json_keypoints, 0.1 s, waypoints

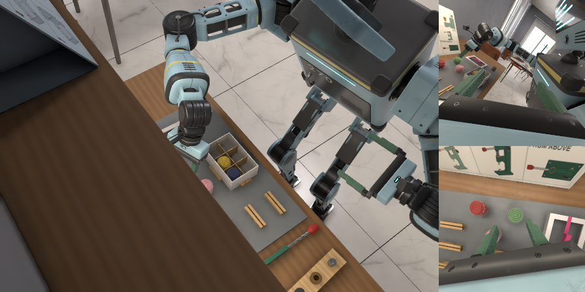R 614 -138 106, 33 7 -94, 19 -98 0, 58. L 354 220 310, -1 -100 -7, -94 -2 34, 110. Camera 1011 357 1232, -40 -36 -84, -70 71 3
{"right": {"points": [575.0, -146.3, 219.0, 607.0, -100.0, 106.2, 621.8, -176.2, 105.8]}, "left": {"points": [354.8, 339.5, 318.0, 292.6, 218.8, 331.9, 414.7, 220.8, 287.3]}}

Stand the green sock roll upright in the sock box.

{"right": {"points": [591.5, -151.7, 213.6, 624.4, -105.7, 100.9, 639.0, -181.9, 100.7]}, "left": {"points": [354.7, 339.4, 318.1, 292.5, 218.7, 332.0, 414.6, 220.7, 287.4]}}
